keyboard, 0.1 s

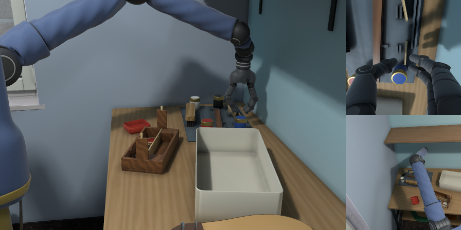R 290 524 1512, -1 100 -1, 100 1 2, 28, tips 0 -26 177, 15 25 178, -15 25 178. Base. Camera 616, 0 34 94, 100 1 0

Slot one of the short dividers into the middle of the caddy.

> d2 f3 w1
